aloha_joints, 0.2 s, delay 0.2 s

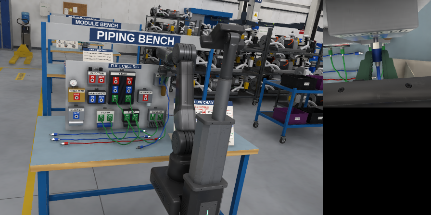R joints 3 30 59 1 67 -4, 678 -94 357, 40 0 -92, 0 -100 0, 15. Torso joints 489. Base. Camera -1044 588 753, 89 -35 -30, -34 -94 11
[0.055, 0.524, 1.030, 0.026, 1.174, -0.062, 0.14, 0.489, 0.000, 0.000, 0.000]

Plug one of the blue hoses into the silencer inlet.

[0.054, 0.543, 1.008, 0.025, 1.171, -0.061, 0.00, 0.489, 0.000, 0.000, 0.000]
